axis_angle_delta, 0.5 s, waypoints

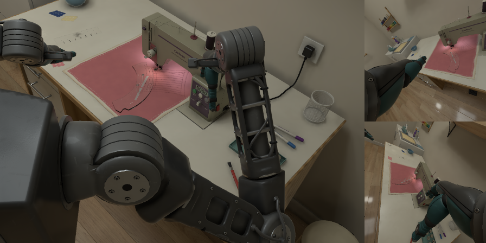R 352 -432 364, 0 0 -100, 100 0 0, 96, tips 15 -12 123, 21 106 124, 4 106 125, -13 107 122. L 456 -50 300, 0 0 -100, -100 0 0, 28, tips 55 -104 75, 26 -140 101, 5 -154 102, -18 -144 97. Base. Camera -249 -269 924, 66 -12 -74, -9 -99 7

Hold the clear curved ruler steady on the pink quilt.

right position: 0.0 0.0 0.0; rotation: 0.30 -0.96 -0.01 0.1
left position: 0.1 0.0 0.0; rotation: 0.98 0.00 0.19 0.1; gripper: 2.9; index: 0.0 -0.3 -0.3; middle: 0.0 0.1 0.1; ring: 0.0 0.0 0.1
base: -1.7 -1.4 2.4
